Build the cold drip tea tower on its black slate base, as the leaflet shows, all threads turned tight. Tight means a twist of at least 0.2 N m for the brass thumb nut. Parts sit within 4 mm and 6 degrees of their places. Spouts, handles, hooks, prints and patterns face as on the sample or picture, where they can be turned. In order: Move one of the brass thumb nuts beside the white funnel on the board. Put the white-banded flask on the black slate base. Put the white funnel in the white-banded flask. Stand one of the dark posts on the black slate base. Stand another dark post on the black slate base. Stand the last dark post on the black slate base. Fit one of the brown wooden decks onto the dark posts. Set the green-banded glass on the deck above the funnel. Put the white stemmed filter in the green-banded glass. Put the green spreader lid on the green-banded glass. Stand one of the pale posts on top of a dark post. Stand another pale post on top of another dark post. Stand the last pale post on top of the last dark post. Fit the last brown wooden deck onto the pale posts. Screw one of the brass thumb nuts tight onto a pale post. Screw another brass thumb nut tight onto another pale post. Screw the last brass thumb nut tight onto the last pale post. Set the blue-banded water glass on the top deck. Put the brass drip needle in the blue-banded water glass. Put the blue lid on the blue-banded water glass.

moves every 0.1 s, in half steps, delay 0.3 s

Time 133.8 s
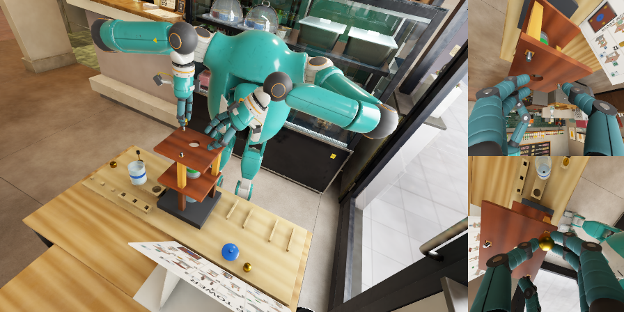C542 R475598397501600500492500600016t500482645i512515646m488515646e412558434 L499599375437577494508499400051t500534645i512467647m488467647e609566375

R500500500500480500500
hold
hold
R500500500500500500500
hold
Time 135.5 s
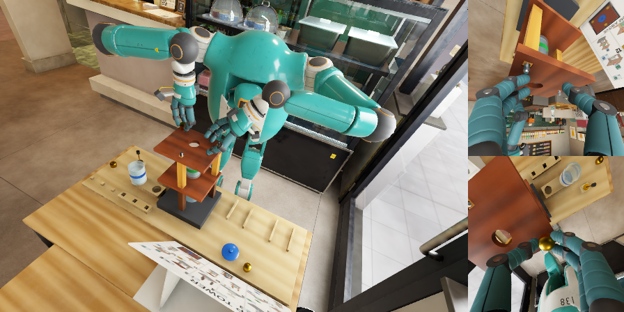C542 R475603397499600504439496579016t500482645i512515646m488515646e413559433 L499604375436577495507499400050t500534645i512467647m488467647e610569375

R498504499500582500500
R497504501500600500500 Li500498501
R497504501500604500500
R499504502500606500500e491486513
R499504502501604498500
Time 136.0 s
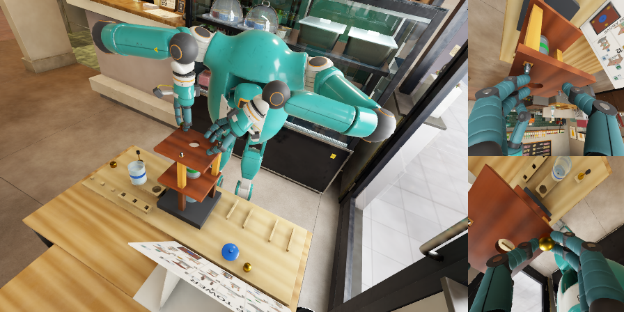C542 R476603397500600504467496594016t500482644i512515646m488515646e413558433 L499604375436577495507499400050t500534645i512467646m488467647e610569375

R499504502503604499500 Li500498501
R500504500502604501500 Li500497501
R500504500500604500500e495486513
R499504502500604500500
R500504500501604498500
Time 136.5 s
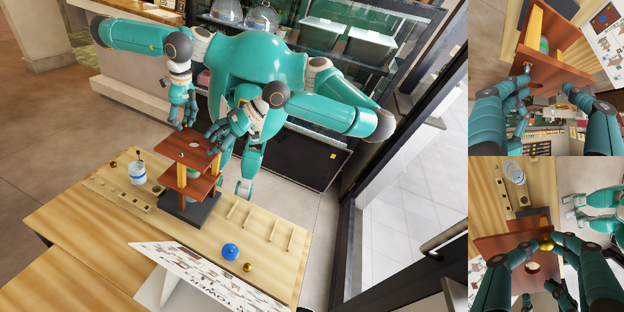C542 R475603397505600503559495580016t500482644i512515646m488515646e411555436 L499604375436577495507499400050t500534645i512467646m488467647e610569375

R500504500501604498500
R502504501500604500500e499484506 Li500497501
R502504501500604500500
R500504500501604498500
R500504500501604498500 Li500496501
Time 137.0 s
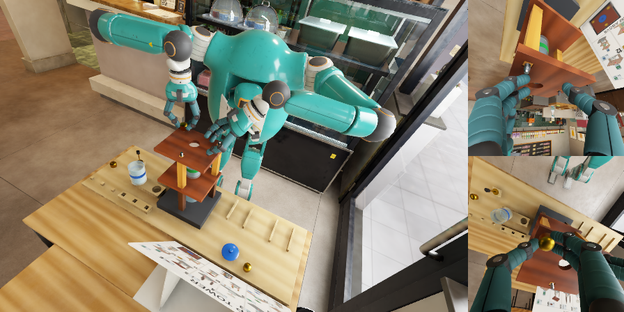C542 R475603397506600499600494506016t500482644i512515646m488515646e409552439 L499604375436577495507499400050t500534645i512467646m488467647e610569375

R501504498500604500500e505484498
R501504498500604500500
R501504498501602498500
R501504498501602498500
R501504498500604500500e508484493
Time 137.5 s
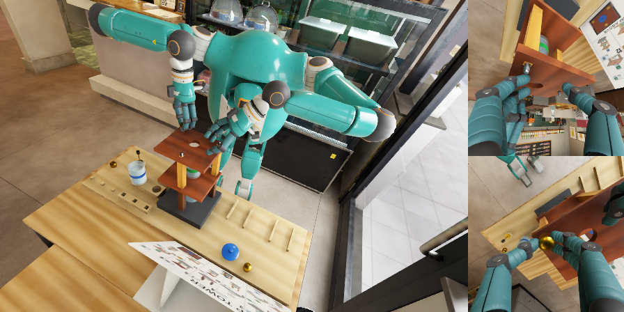C542 R475603397502600494552494415016t500482644i512515646m488515646e410548440 L499604375436577495507499400050t500534645i512467646m488467647e610569375

R501502498500604500500
R501502498500604500500
R499502497500604500500 Li500496501
R499502497500604500500
R499502497501604498500e508484498
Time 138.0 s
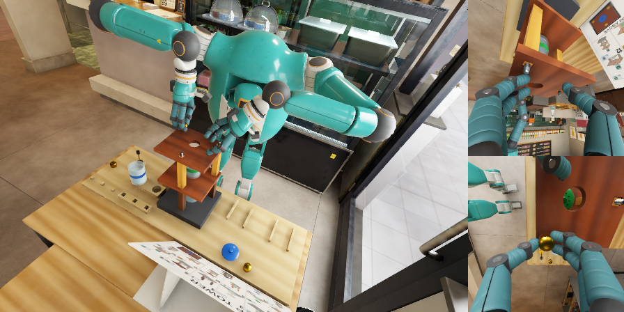C542 R476603397498600495468494405016t500482644i512515646m488515646e412544438 L499604375436577495507499400050t500534645i512467646m488467647e610569375

R498502499501604498500 Li500496501
R498502499502596501500
R500502500502560501500
R500502500500522500500
hold
